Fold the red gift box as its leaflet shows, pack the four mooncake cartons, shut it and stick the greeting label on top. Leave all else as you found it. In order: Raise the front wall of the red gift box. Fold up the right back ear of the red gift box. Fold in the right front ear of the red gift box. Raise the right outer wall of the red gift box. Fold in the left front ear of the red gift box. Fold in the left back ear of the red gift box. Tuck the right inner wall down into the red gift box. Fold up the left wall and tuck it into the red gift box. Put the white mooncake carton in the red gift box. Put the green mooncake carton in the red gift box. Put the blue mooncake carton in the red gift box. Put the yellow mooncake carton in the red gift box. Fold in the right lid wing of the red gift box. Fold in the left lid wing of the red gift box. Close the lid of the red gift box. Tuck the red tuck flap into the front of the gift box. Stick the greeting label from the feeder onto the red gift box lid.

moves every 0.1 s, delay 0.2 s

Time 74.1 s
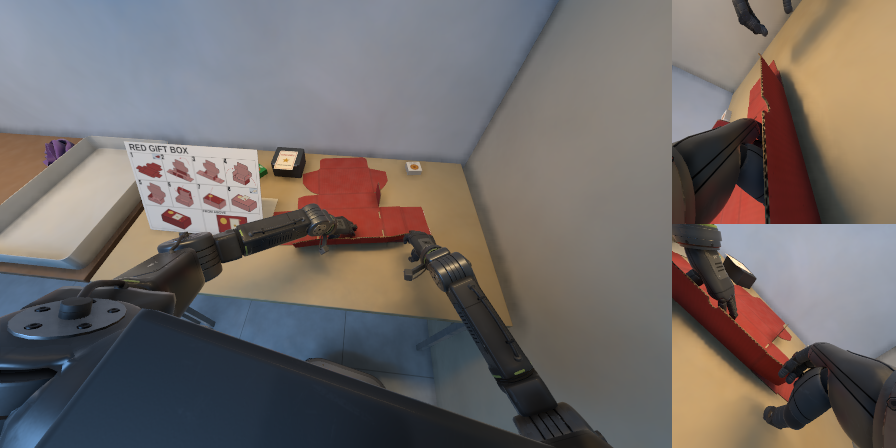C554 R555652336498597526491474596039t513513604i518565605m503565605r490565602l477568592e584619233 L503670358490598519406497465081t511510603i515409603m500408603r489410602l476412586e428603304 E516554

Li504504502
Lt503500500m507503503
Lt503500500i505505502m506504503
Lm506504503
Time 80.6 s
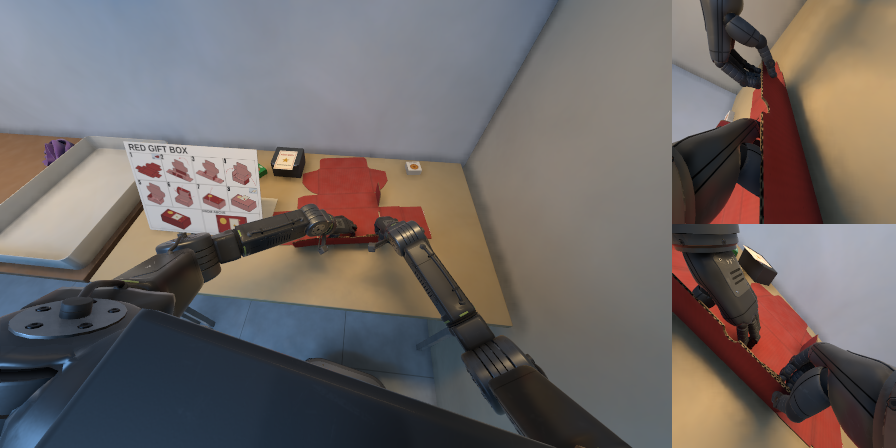C554 R534658352499599511486489599003t513531602i518549603m503545604r490549602l477551592e569617257 L503670359492598520406499465081t512510603i518412604m504411605r489410602l476412586e427603303 E516554

Rt503515494i500497499m502493496 L497511497
Rt503518492i500496498m502492495 L497499498
R501501498t503521490i500495498m500490494 L500491499495499506500
R504501491t503522489i500494497 L505489500494497504500
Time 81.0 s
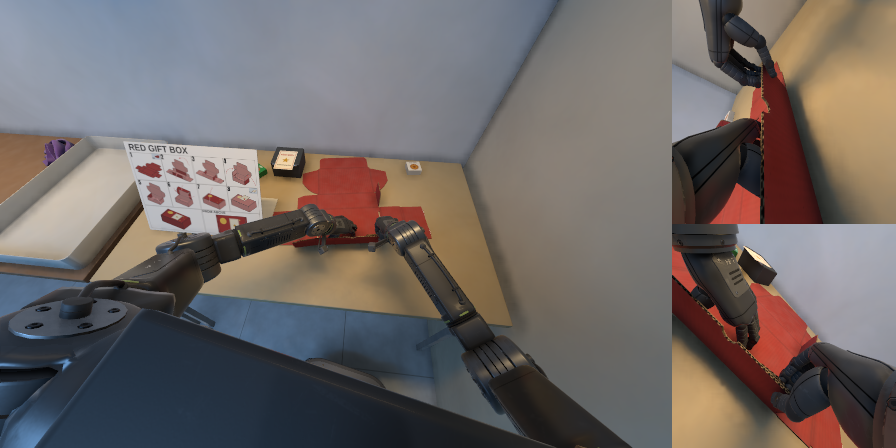C554 R534658352499599511486489598003t513530602i517547603m505544604r490545602l477547592e569617257 L503670359492598520406499465081t512510603i517412604m504410605r489410602l476412586e427603303 E516554

R507501484t502525488i500491497m499486493r500499500l500498500 L510488500493495501500i501506501m503503500
R509501478t500524489m497484492r500497500l500497500 L513487501493493499500i501495500m497501500
R511501477 L515488500493492498500i501489498m493499499
R512501477t501522489i499490496 L515490501493492498500i500489498m493498499
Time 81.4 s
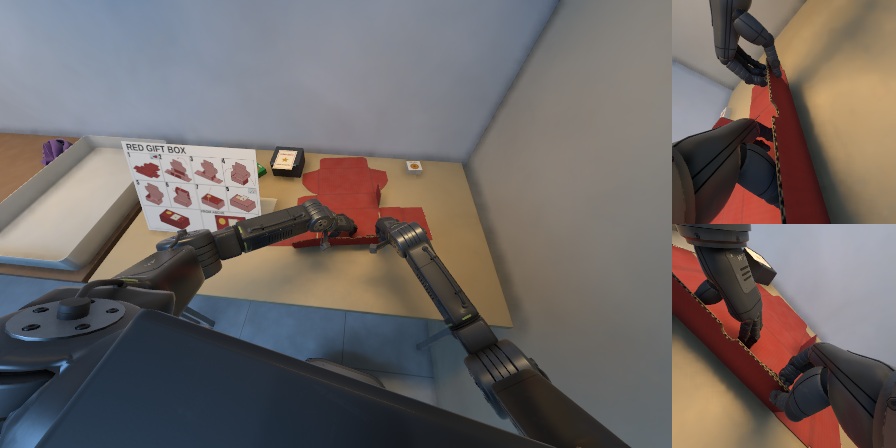C555 R535658349499599511486489598003t515531602i518547603m507545605r490545602l476547592e570617253 L503667357488598514407494463080t513510603i517424607m511412607r489410602l476412586e428602303 E516554

R511501478e515501483 L515491501493492497500i500493498
R511501478 L515491501493492497500m498499499
R511501478 L514491501494492497500
R510501478 L515491501494492497500
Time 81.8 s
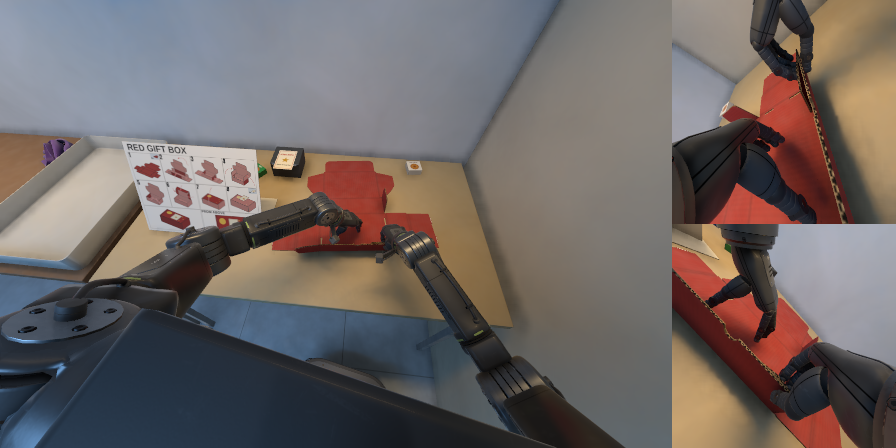C555 R538658343499599511486489598002t515531602i517547603m503544605r490543602l476544592e574619247 L508664358490599505411493455081t513510603i518413605m504411606r489410602l476412586e432602305 E516554

R511501478 L512492501495494497500
R511501478t500520491i500492497m502487492 L508494500497496498500
R511501478t499516493i500494498m501488493
R510501478
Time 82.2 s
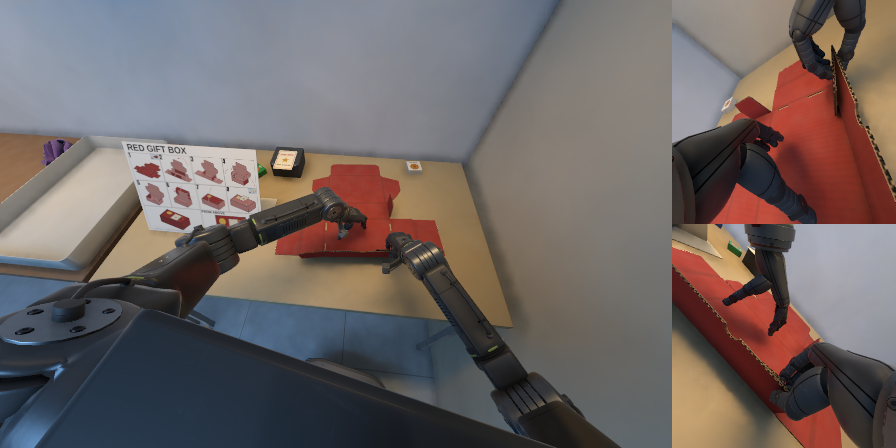C555 R541658336499599511486489598002t515531602i517547603m503544605r490542602l476544592e578619240 L513661358493600497415492448081t513511603i518411604m503410605r489410602l476412586e436602306 E516554

R508501482t499519492i500492498m502487493
R505501488t498522490i499491497m499485492
Rt499524488i499491496m500485491
Rt499527487i499488495m502484491r500498500l500498500
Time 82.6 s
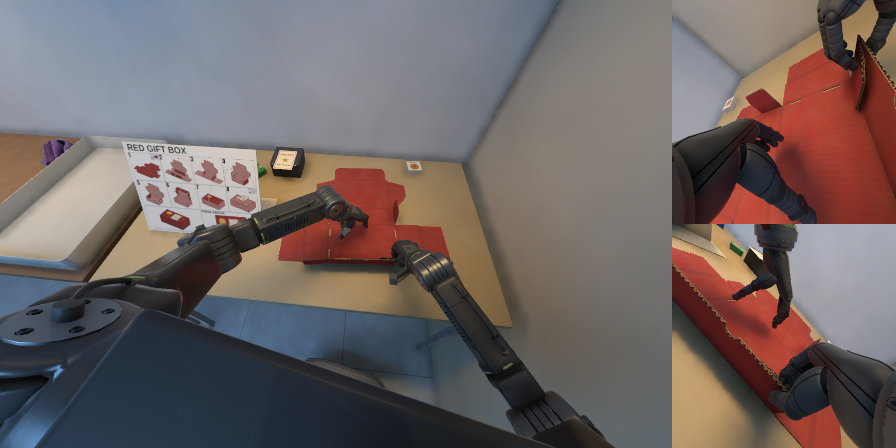C555 R545658329499599511486489598002t515531603i518547604m505544605r490542602l476544592e582619234 L514660358494600496416493447081t513511603i518411604m503410605r489410602l476412586e436602306 E516554

Rr500497500l500497500
hold
hold
hold
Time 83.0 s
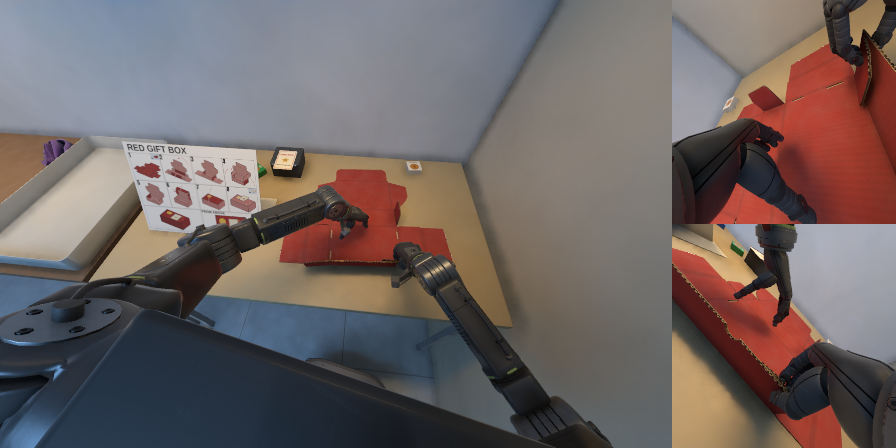C555 R545658328499599511486489598001t514531603i517546604m503543605r490541602l476543592e583619233 L514660358494600496416493447081t513511603i518411604m503410605r489410602l476412586e436602306 E516554

L501500499
L501500500
hold
Rt499526487m502483490
L501499499
hold
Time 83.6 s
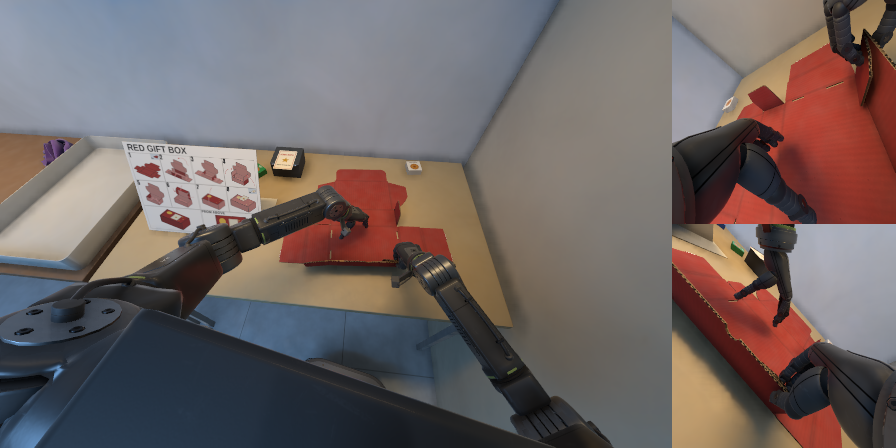C555 R545658328499599511486489598001t514531603i517547604m503543605r490540602l476541592e583619233 L514661358494600496416493447081t513511603i518411604m503410605r489410602l476412586e437602306 E516554

hold
R500501500t498520491i500492497m501488493
R500498501t499507498i500497499m500495498
R500490501t500499500i500501500m500501500r500501500l500501500
R501481501t500499500i500501500r500502500l500502500
R502472502t500499500i500502500m500502500r500503500l500503500
R507470503t500498500i500502500m500502500r500503500l500503500
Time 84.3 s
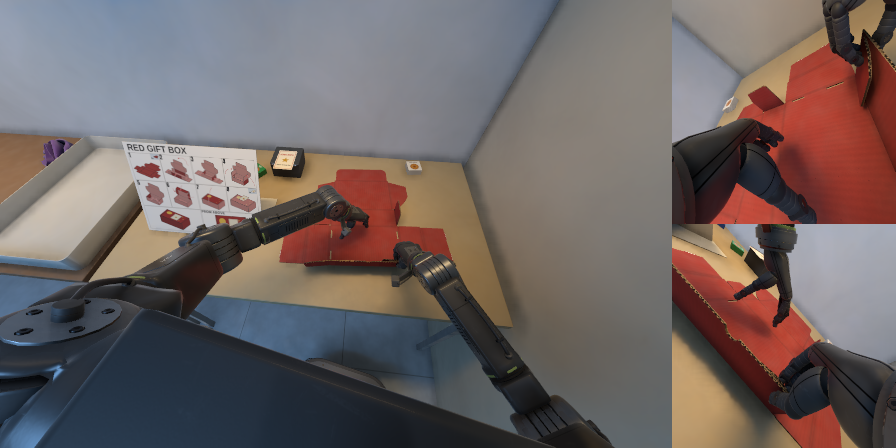C555 R545657329499599511486489599004t515529604i517547604m503543606r490540602l476541592e583619234 L514660358494600496416493447081t513511603i518411604m503410605r489410602l476412586e437602306 E516554

R522476505502501501500t499495500i500506500m500508500r500507500l500506500
R538485507504501501500t498488500i500514500m500513499r500519501l500516500
R551493509505501501500t498482500i500522500m500517500r500522501l500519500
R555497509505501501500t498478499i501525500m500517500r500522500l501520501
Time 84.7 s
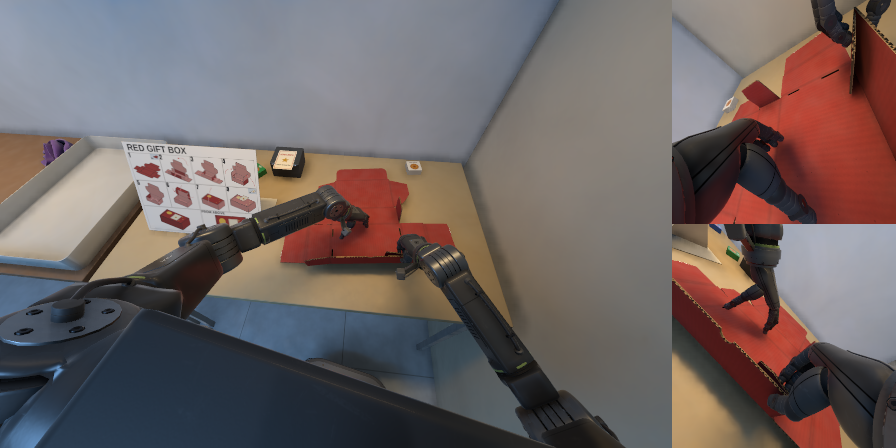C555 R548649330499599511487489598011t515525604i517551604m503547606r490544602l476545592e586617235 L514660358494600496416493447081t513511603i518411604m503410605r489410602l476412586e437602306 E516554

R541499506504501501500t499488500i501513500m500514500l500514500
R523499503t500496500i501502500m500510499r500508499l501508499
Rt500502501i500496501l500506499
Rr500502500
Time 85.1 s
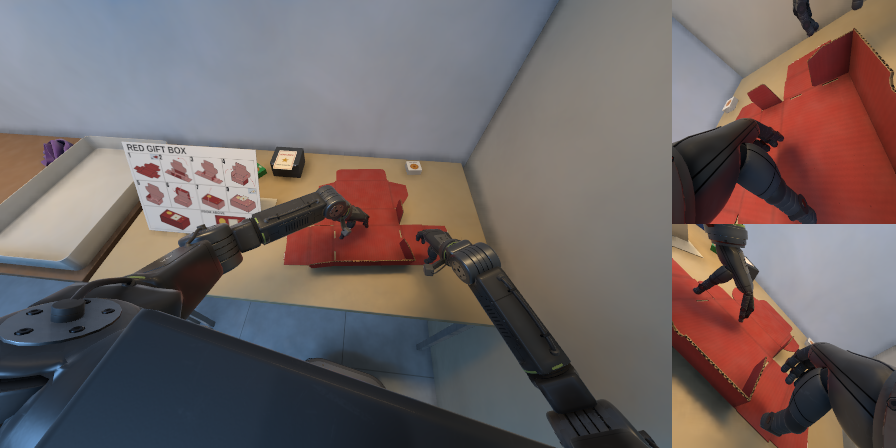C555 R563647333498599516488484598055t512504604i518576605m503567606r489569602l476569593e594612233 L514660358494600496416493447081t513511603i518411604m503410605r489410602l476412586e436602306 E516554

hold
Rt500501500i500499500
Rl500501500
hold
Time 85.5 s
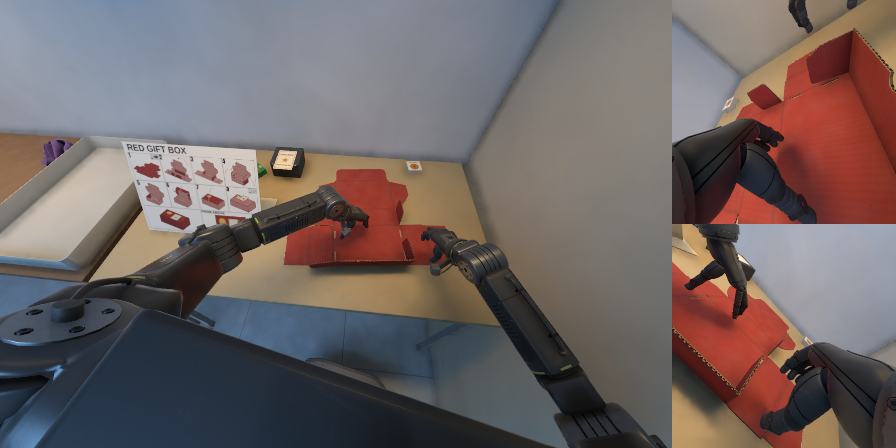C555 R566647333498599517488483598054t512506605i518573606m503572605r489572602l476575592e595612232 L514660358494600496416493447081t513511603i518411604m503410605r489410602l476412586e436602306 E516554

R499499498
R498498497
hold
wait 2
Rl500502499
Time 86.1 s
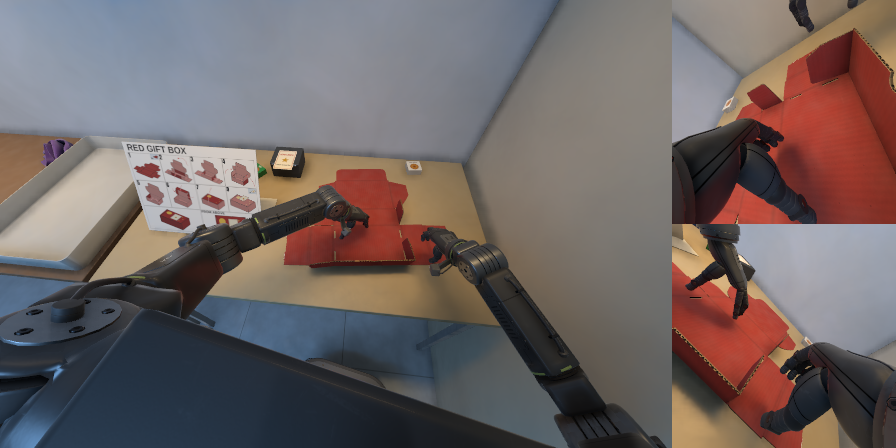C555 R565647333498599517488483598053t512507605i518572605m503572605r489573602l476575592e595612232 L514660358494600496416493447081t513511603i518411604m503410605r489410602l476412586e436602306 E516554

Rt500499500i500501500m500498500
Rt500494500i498506500m500487495r500492499l500499500
Rt500488500i497512500m501473482r501473488l502481500
Rt500485499i496513499m502470468r502463468l505462485
Rt501488498i497511498m502478467r502472461l506462465
Rr501488467l504480461
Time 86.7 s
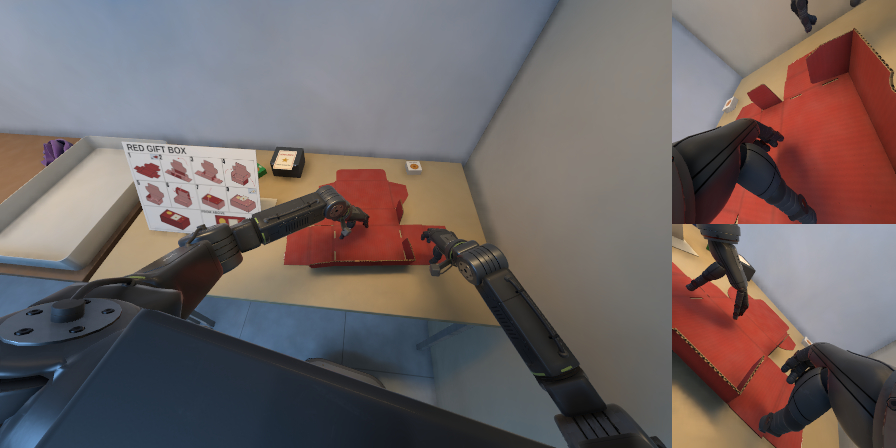C555 R565647333498599517488483598054t512501605i516578606m503558599r490562600l477569593e595612232 L514660358494600496416493447081t513511603i518411604m503410605r489410602l476412586e436602306 E516554

Rt500497499l501497473
Rm500499495
Rm500500496l500500496
Rr500500499e491506499
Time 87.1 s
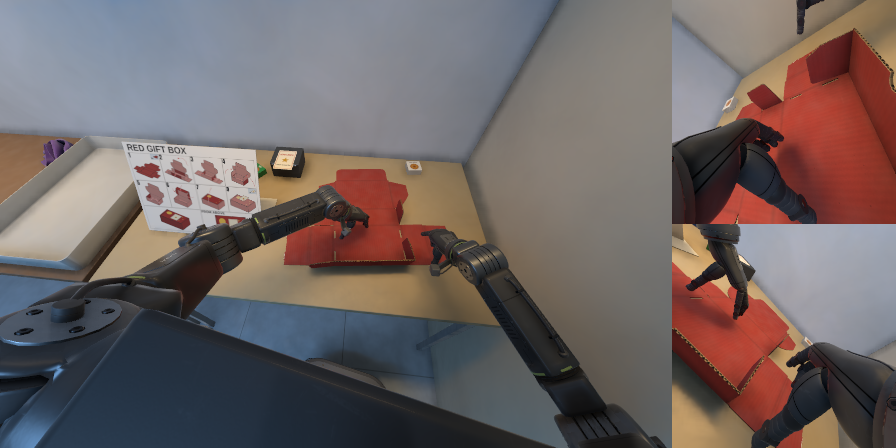C555 R565647333498599517488483598061t513490603i513589604m505536566r491534558l482533554e595612232 L514660358494600496416493447081t513511603i518411604m503410605r489410602l476412586e436602306 E516554

Re477516497
Re462524495
Re452527495
R500500499e446526497
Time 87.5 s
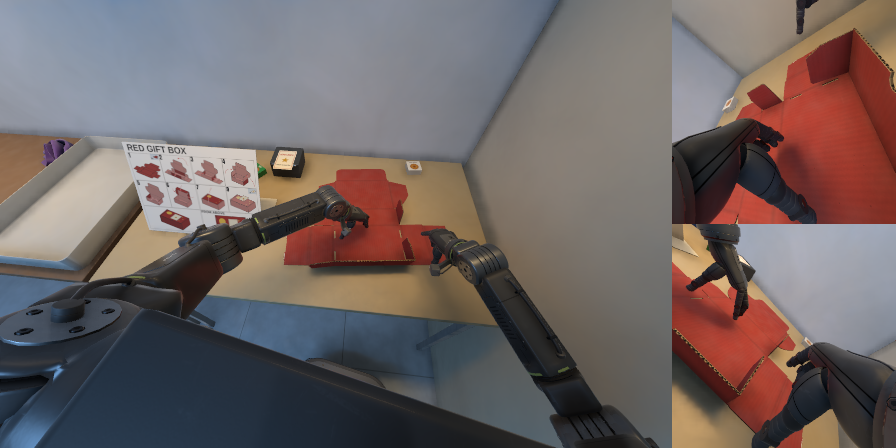C555 R565647333498599517488483598061t512489603i513589604m505537563r491534556l482533551e592614231 L514661358494600496416493447081t513511603i518411604m503410605r489410602l476412586e436602306 E516554

R500500499500501499500e447522500
R500501498e461514501
Re478507501
hold
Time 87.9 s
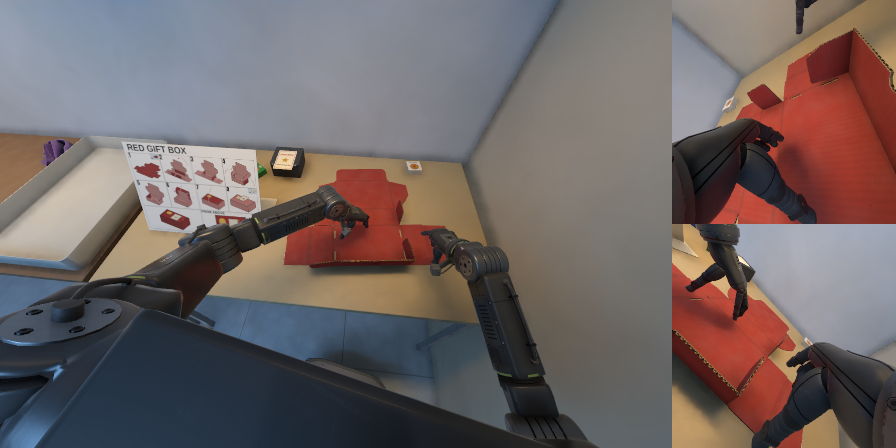C555 R565646333497598517488483598061t512489603i513589604m505537562r491534556l482533551e577622230 L514660358494600496416493447081t513511603i518411604m503410605r489410602l476412586e437602306 E516554

hold
hold
hold
R509505501501499500500t500509501i499495502 L508502506500502500500
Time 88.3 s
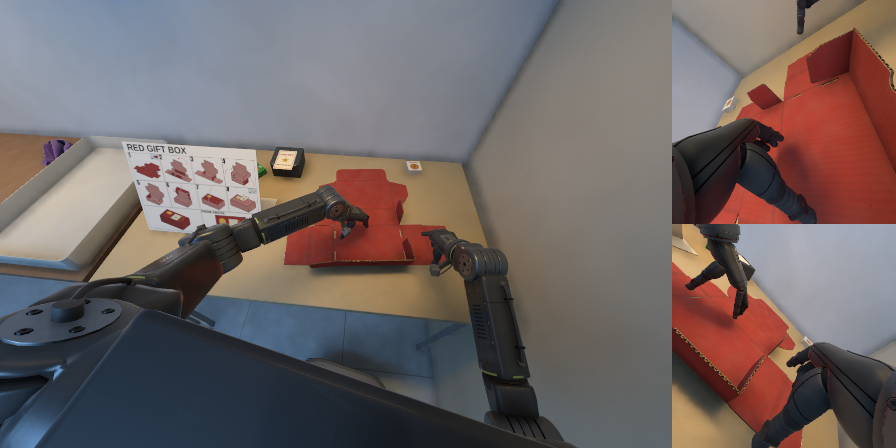C555 R565647333498599517489483598061t512489603i513589604m505537562r491534556l482533551e571624230 L514660358494600496416493447081t513511603i518411604m503410605r489410602l476412586e437602306 E516554

R518511503t500513497i499490499 L516506511500504500500
R526515505501498500500t500515491i500489497 L516517511
R529517506501498500500t500512487i500489490 L510527506
R530517505501498500500t501509490i501489488 L503528501
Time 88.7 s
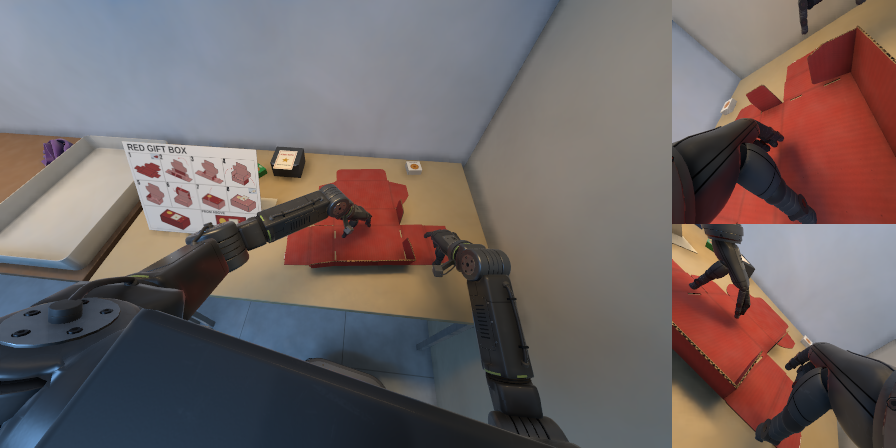C555 R569649333498598517488482598047t512500603i512581605m505537562r491534556l482533551e573623230 L517662361494600496414493449081t513511603i518411604m503410605r489410602l476412586e440601307 E516554

R529517504501498500500t500502499i500497499r500500499 L498524498
R529517504501498500500t500509499i501490499m500500498r500500498l501500498 L497519498
R529518506502498500500t500501498i500498496m500501500r501500500l501500500 L495520497
R530519507501498500500t500505498i501494497m500500499r500500499l500500499 L496520498m500500502
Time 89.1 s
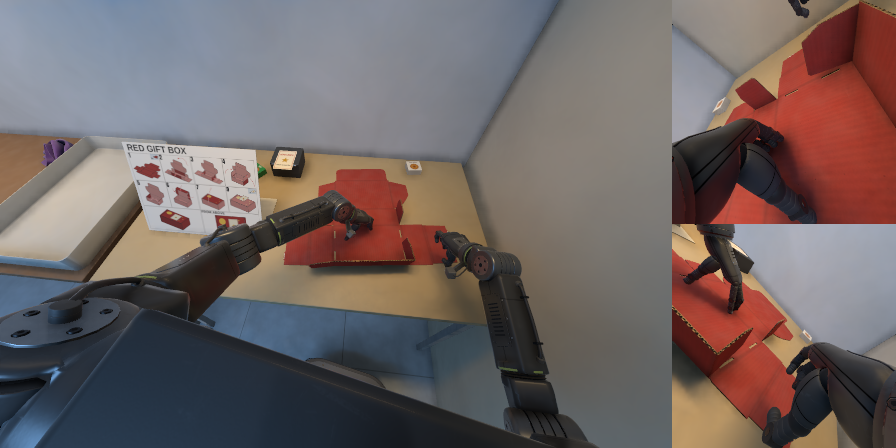C555 R578655335497598518485482597032t513509593i513571597m505537562r491534555l482533550e578621231 L519669362495600497414494450081t513511603i518411604m503411604r489410602l476412586e446603307 E516554

R529520508501498500500t501510497i501490496m500500498r500500498l500500498
R525520507t500498499i500502498m500500501r500500501l500500501 L497517498m500502504
R519522506501499500500r500500501l500500501
R513523505m500500502 Lm500502505
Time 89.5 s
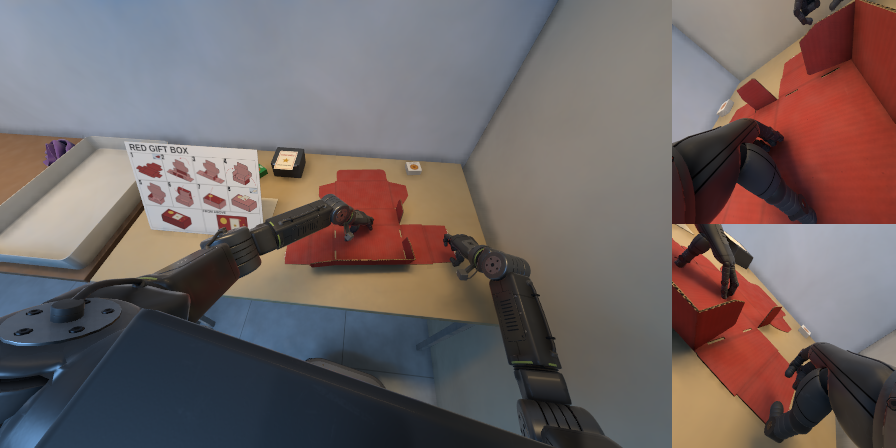C554 R588661339497598520483480596018t513518591i514560593m505537561r492534554l482533549e584619236 L519670363498600500414499450081t513511603i518411604m504410602r489410602l476412586e446604307 E516554

R510523504
R506516503 Lm499502505
Lm499501505
Lm499501505
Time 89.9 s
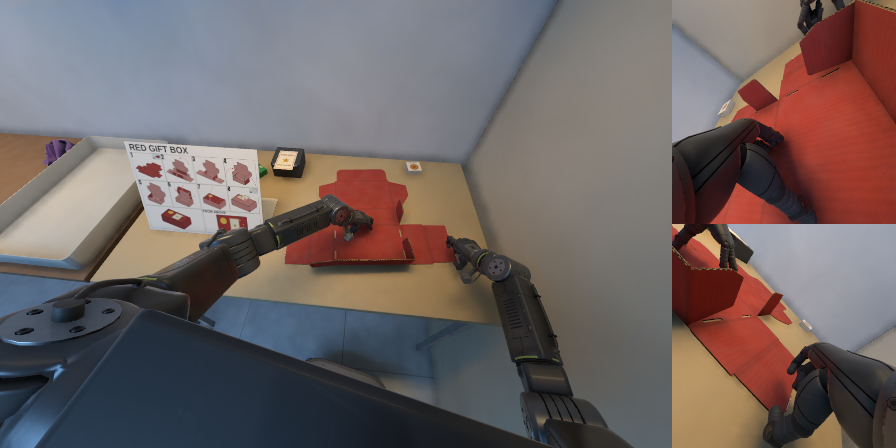C554 R592668340496598521482479596029t513511590i513568591m505537563r492534555l482533550e585617238 L519670363499600500414500450081t513511603i518411604m504410603r489410602l476412586e446604307 E516554

Lm499501505
R501502502
hold
R501505503 Lm500501504
R502509504499499500500
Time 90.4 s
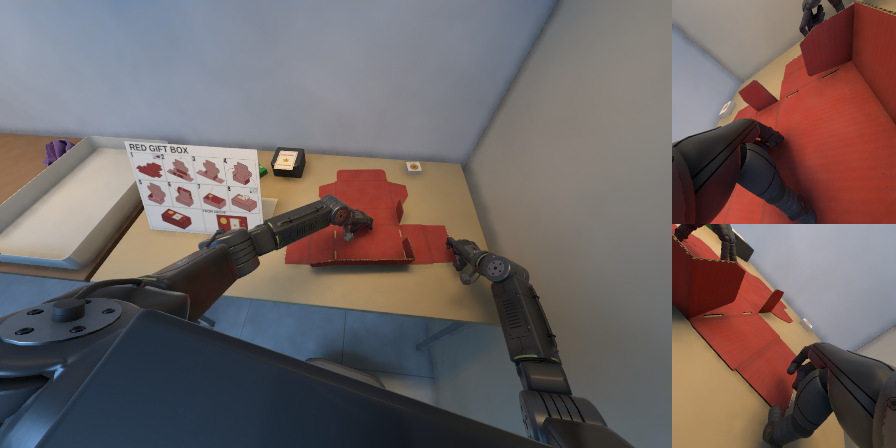C554 R593669340497598521482479596029t513511590i513568591m505537563r492534555l482533550e585617239 L519670364500600501414500450081t513511603i518411604m503410605r489410602l476412586e446604307 E516554

R503513505498499500500
R504515506
R503513507498500500500 Lm499501503
R502510509
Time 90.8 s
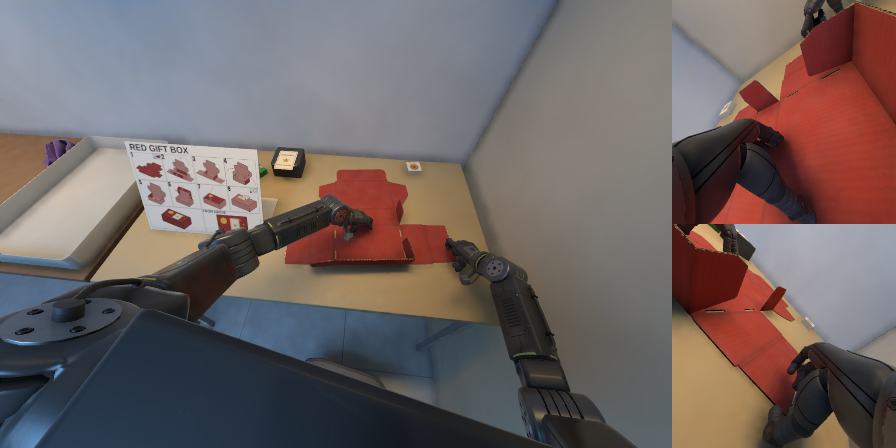C554 R593671340496598520481480596029t513511590i513568591m505537563r492534555l482533550e585617240 L519670364500600501414500450081t513511603i518411604m504410606r489410602l476412586e446604307 E516554

R501506510
R501506512
R501503510503500501500
R501497506510500503500
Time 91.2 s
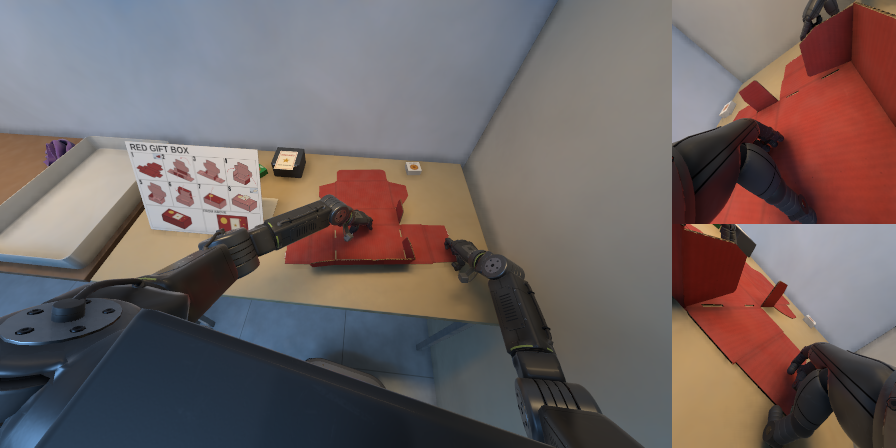C554 R594673342497598519481481596029t513511590i513568591m505537563r492534555l482533550e585616244 L519670364500600501414500450081t513511603i518411604m503410606r489410602l476412586e446604308 E516554

R501490503517500504500 Lm500502502
R500485502521500504500
R500482502522500504500
R499482501522500504500
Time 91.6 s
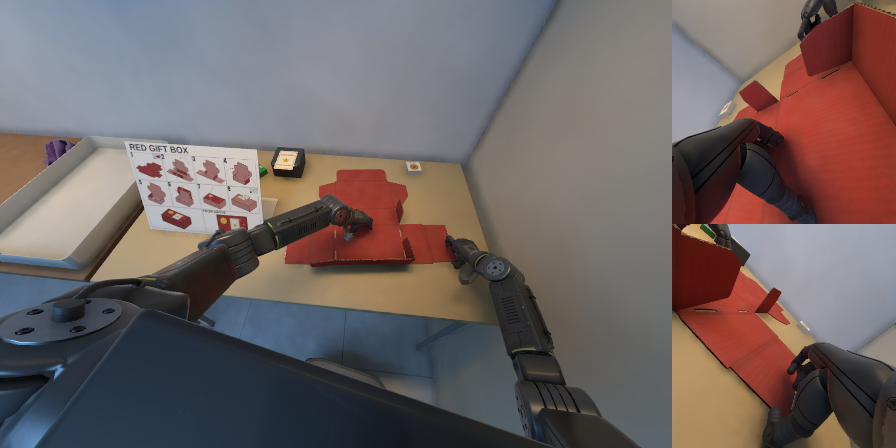C554 R593671343495596527482473594030t513510591i513568591m505537563r492534555l482533550e584617242 L519670364500600501414500450081t513511603i518411604m503410606r489410602l476412586e445604307 E516554

R499482502521500504500t500502499
R498483502519500504500
R497482504515500503500t500503499
R494481505
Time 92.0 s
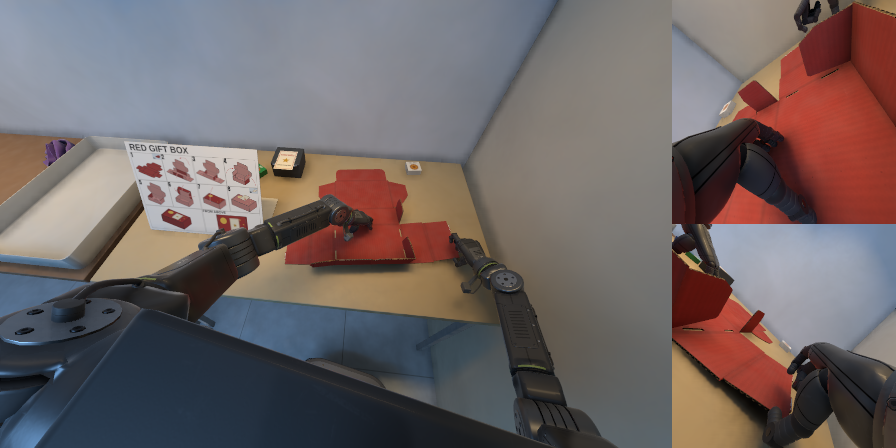C554 R593664343490585551483448584030t513510591i513568591m505537563r492534555l482533550e582619236 L519670364500600501414500450081t513511603i518411604m503409605r489410602l476412586e445604307 E516554

R490476506505500501500
R485470506t500501500
R480465505t500499500
R475464505e502500489 Lm501504504
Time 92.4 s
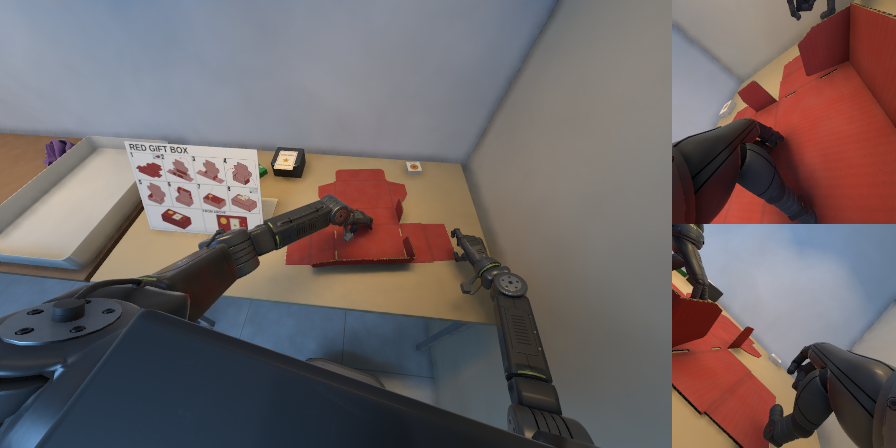C554 R590657344489579560484439578027t513513590i513568591m505537563r492534555l482533550e580621233 L519670364500600501414500450081t513511603i518411604m503409605r489410602l476412586e446604307 E516554

R470467504e493504492
R466470504t500499500
R463473503 Lm502504504
R461477503
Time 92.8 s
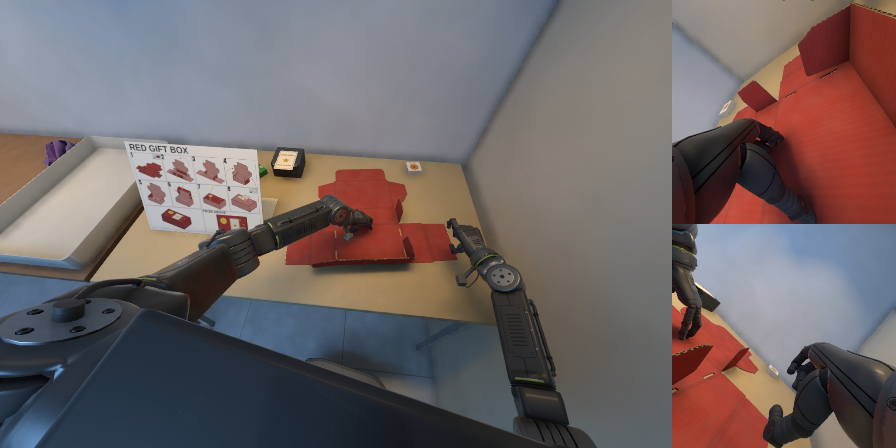C554 R582645345489579560484439577028t513512590i513568591m505537563r492534555l482533550e581621230 L519670364500600501414500449081t513511603i518411604m503409605r489410602l476412586e445604307 E516554

R460481503 Lm502505504
R458486503e475507500
R459492502e482505498
R461498502e486503498
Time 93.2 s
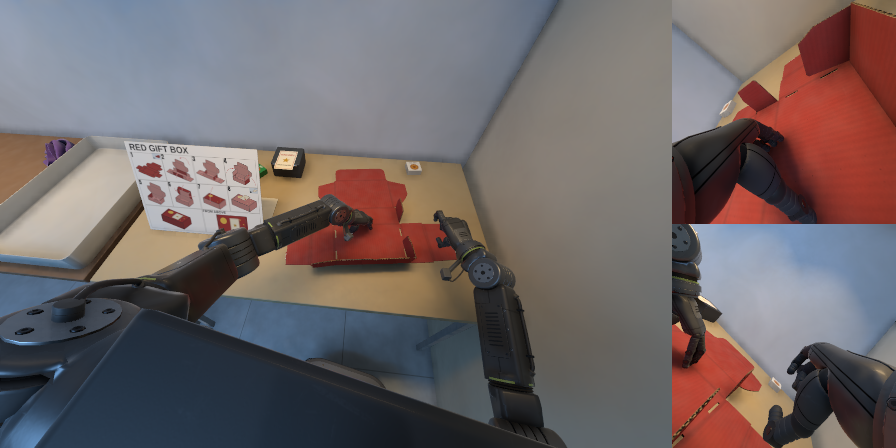C554 R569637345488579560484439577029t513511590i513568591m505537563r492534555l482533550e572624229 L519670364500600501414500449081t513511603i518411604m503409605r489410602l476412586e446604307 E516554

R464504502e488503498 Lm501506504
R467510502e490502498
R474512502e492502498
R484510502e496501499 Lm502507504
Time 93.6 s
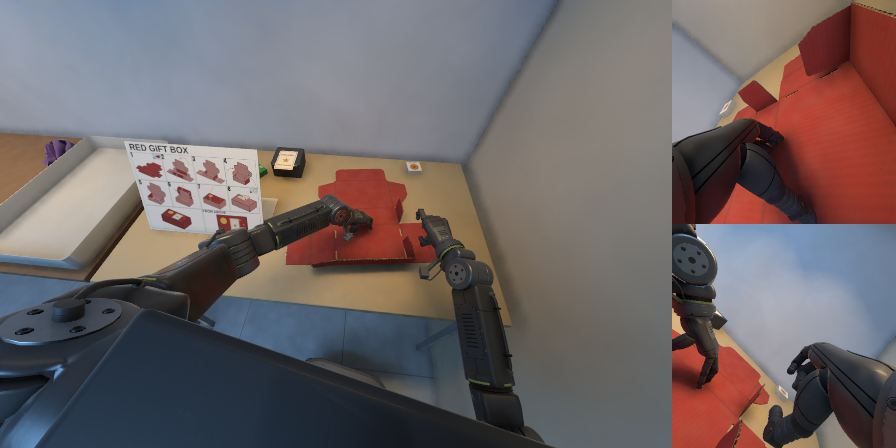C554 R556636345489579560485439577029t513511590i513568591m505537563r492534555l482533550e566626228 L519670364500600501414500449081t513511603i518411604m503409605r489410602l476412586e446604307 E516554

Re499500499
hold
hold
hold
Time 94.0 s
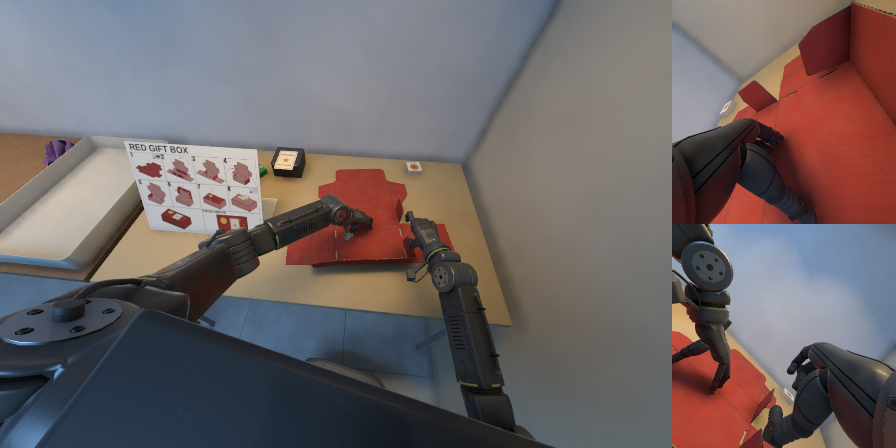C554 R551638345488579561485438577029t513511590i513568591m505537563r492534555l482533550e564626228 L519670364500600501414500449081t513511603i518411604m503409605r489410602l476412586e446604307 E516554

Lm501508504
hold
R502502503
R503503505
R503504506
R503504505
Lm502509504
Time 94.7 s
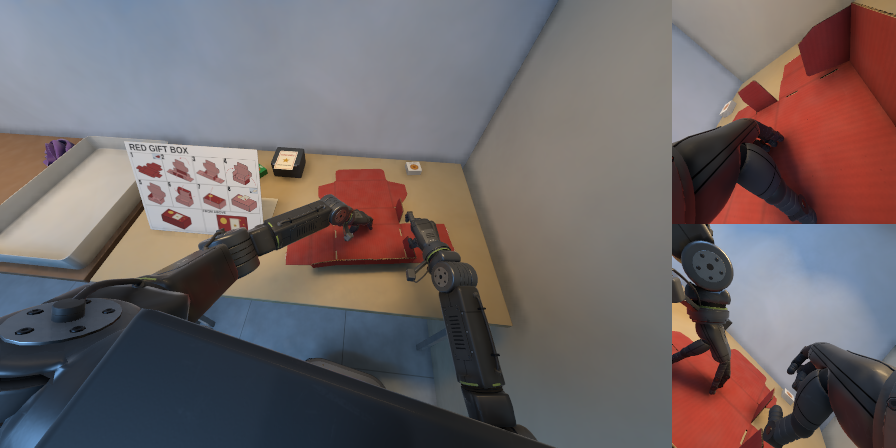C554 R551638345488579560484438577029t513511590i513568591m505537563r492534555l482533550e565626228 L519670364500600501414500449081t513511603i518411604m503409605r489410602l476412586e446604307 E516554

hold
hold
R508492502497500500500e507499502
R517487502495500499500e514497505
R532498502491500498500e526493507
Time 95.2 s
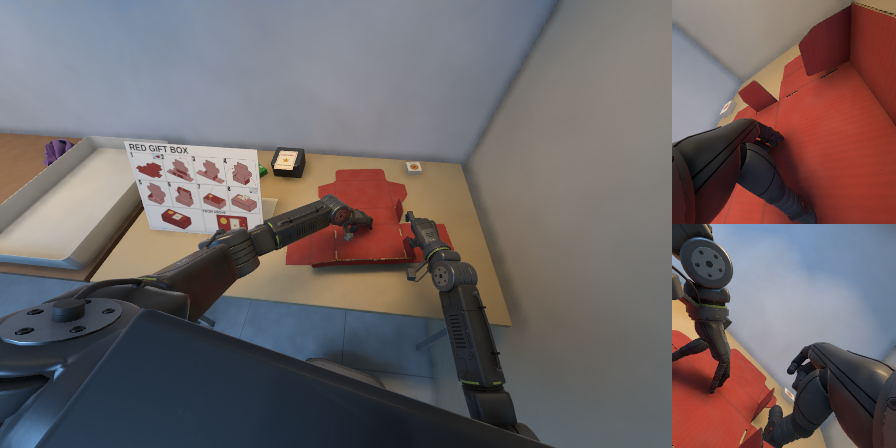C554 R551639346488579560484438577029t513511590i513568591m505537563r492534555l482533550e565626229 L519670364500600501414500449081t513511603i518411604m503409605r489410602l476412586e446604307 E516554

R544517502487500498500 Lm501510504
R553533501484500497500
R557540501483499497500
R558542501483499497500
